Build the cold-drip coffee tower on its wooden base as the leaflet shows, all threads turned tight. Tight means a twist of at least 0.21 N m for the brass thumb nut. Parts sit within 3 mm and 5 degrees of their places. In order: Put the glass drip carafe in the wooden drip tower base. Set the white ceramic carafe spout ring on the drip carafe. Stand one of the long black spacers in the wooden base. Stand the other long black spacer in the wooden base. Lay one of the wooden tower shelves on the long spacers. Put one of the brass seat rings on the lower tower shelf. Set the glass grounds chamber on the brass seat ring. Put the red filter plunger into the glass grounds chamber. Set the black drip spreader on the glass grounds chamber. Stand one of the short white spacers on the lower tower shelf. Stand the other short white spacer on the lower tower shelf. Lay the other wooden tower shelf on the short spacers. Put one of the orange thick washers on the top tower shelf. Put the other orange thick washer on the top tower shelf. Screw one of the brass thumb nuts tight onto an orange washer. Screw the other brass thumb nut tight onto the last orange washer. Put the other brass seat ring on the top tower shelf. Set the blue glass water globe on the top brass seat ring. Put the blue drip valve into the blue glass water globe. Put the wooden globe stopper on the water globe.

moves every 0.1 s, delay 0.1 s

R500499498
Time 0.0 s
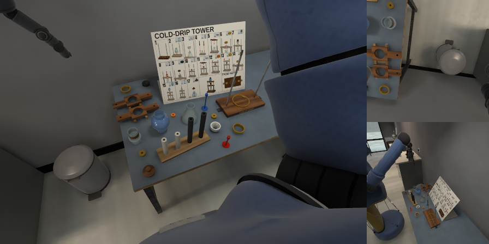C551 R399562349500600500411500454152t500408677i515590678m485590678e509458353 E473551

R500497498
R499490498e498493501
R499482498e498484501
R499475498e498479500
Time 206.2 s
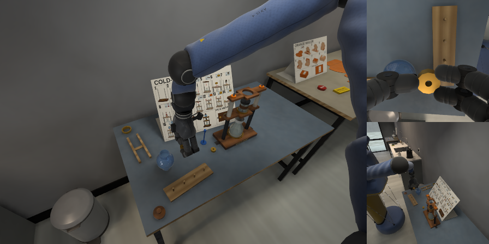C543 R508638360500600500554500416018t500478658i515518660m485519661e607502362 E490543

R543471531500488499500e546489474
R544473531500488499500e544490473
R544473532501489499500e539492474
R544473532501488499500e535494475
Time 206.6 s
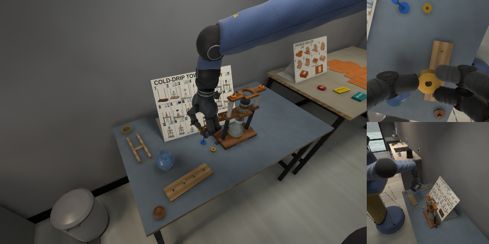C543 R527626375499600500568500427018t500478658i515518660m485519661e626497350 E490543

R545474531500486499500e532495476
R545474532500484499500e528495477
R545474532501484499500e523495479
R544474532501484499500e520495481
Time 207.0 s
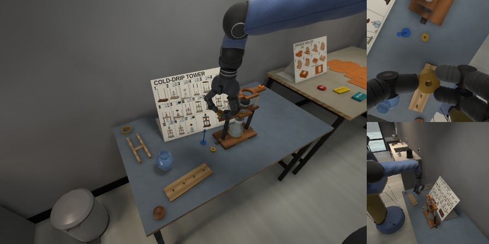C543 R547615389499600499582500443018t500478658i515518660m485519661e639494339 E490543

R544473532501484499500e516495483
R545474532500484499500e512495486
R545474532500484499500e509495488
R545474532501484499500e505493490
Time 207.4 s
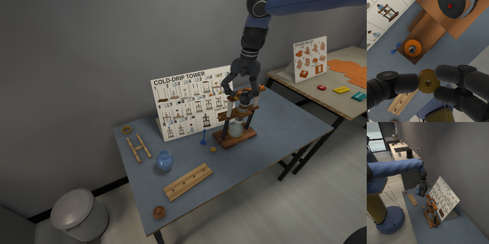C543 R567604404499600499594501465018t500478658i515518660m485519661e645492331 E490543

R544474532501484498500
R544476532501484498500
R543482531501485499500
R538492526501485499500
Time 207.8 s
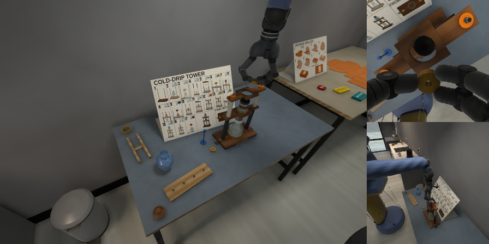C543 R587594418499600499599501489018t500478658i515518660m485519661e647489328 E490543

R530502521501484499500e495500506
R521513516501484498500
R514520511501486498500
R507522505501489499500
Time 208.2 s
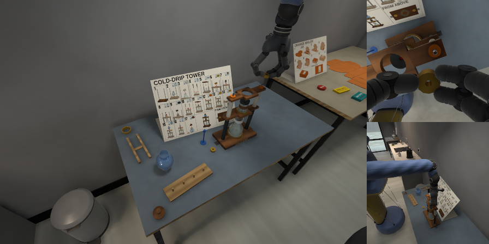C543 R599598427500600499599500512018t500478658i515518660m485519661e645491330 E490543

R503518501501492500500
R500510499501495500500
hold
hold
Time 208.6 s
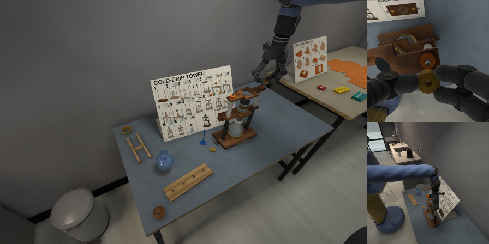C543 R600605428500600500597500523018t500478658i515518660m485519661e646493331 E490543

Rt500504499i500495497
hold
hold
R498501503500500498500
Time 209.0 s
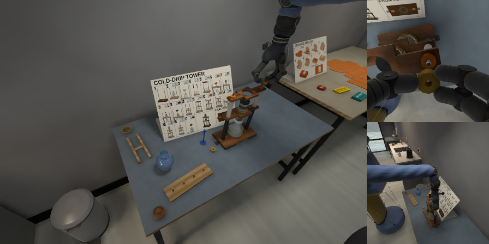C543 R600605428500600500597500523018t500477658i515517660m485519660e646493331 E490543

R497503507t500502499i500497498m500496498
R496504508500500498500
R497504506500500498500
hold
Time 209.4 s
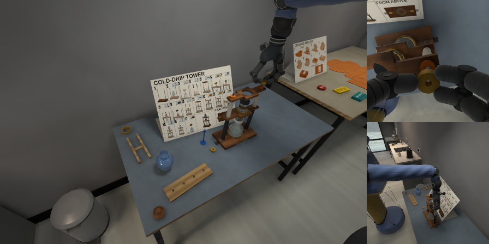C543 R600607431503600500597498523018t500477659i515517660m485518660e642493335 E490543

Rt500504499
Ri500496498
Rm500495498
hold
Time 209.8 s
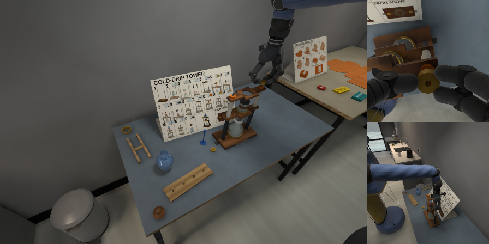C543 R600607432503600500597497523018t500477659i515517660m485518660e642493335 E490543

hold
hold
hold
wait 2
R498498499
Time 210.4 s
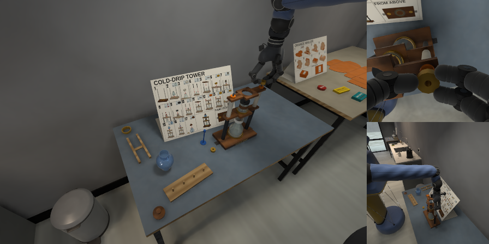C543 R600607432503600500597497523018t500477659i515517660m485518660e642493335 E490543

R498499499
R499501498
R499502498
R499503499
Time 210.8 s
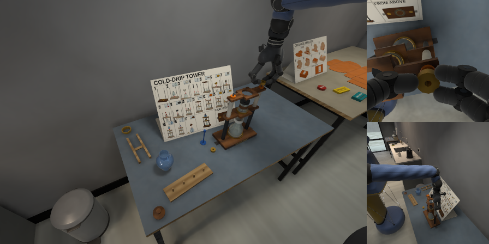C543 R599608432503600500597497523018t500477659i515517660m485518660e642494335 E490543

R499503499
R499503498
R499501498
Rt500504498
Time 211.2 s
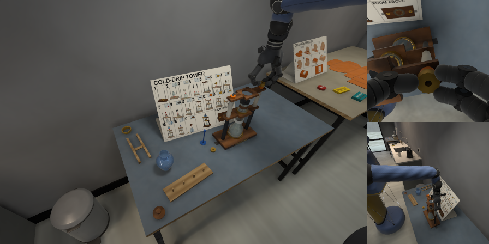C543 R599610432503600500597497523018t500477659i515518660m485518661e642495336 E490543

hold
hold
R499498498500507501500
R499498498500515503500
R499498497501525503500
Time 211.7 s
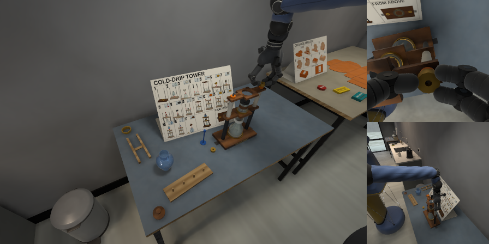C543 R600610432502600500599498516018t500477659i515518660m485519661e644496335 E490543

R498499497501534501500
R498499497500542500500
R497499497500547500500
R497499497500549500500
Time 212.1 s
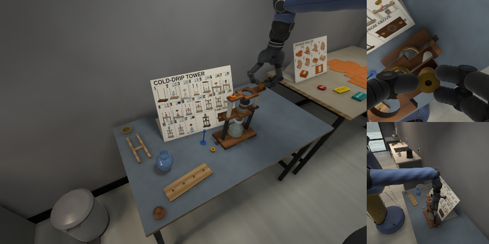C543 R599610432500600500593500463018t500477659i515518660m485518660e647501335 E490543

R497498496500549500500
R497499496500549499500e502511503
R496499497500549499500e501509503
R496498497501549499500e502511504
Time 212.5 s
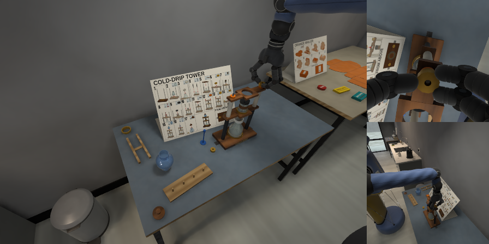C543 R599610431500600500544500410018t500476659i515517660m485517660e648505336 E490543

R496498498501549500500e502511504
R496498498500550500500e501511504
R496498498500550500500e501512505
R496499499500549499500e501510504
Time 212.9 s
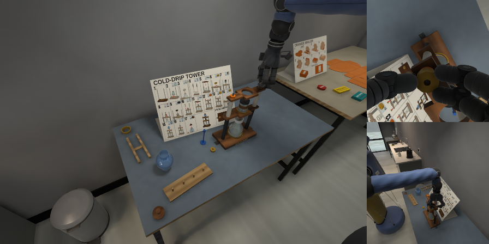C543 R599610431500600500471500404018t500476659i515517660m485516660e649509337 E490543

R496499499501549499500e500509504
R496498499501549499500t500506498m500499499e500509504
R496499499500549500500e500510504
R496499499500548500500e500509504
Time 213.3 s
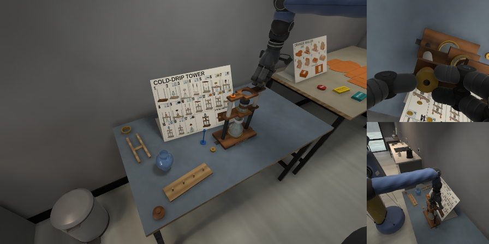C543 R599610432500600500414500448018t500475659i515516660m485516659e650512337 E490543

R497498499500547500500e500507503
R497498499500547499500
R497499499500548499500e498503503
R497499499501548500500e498501503
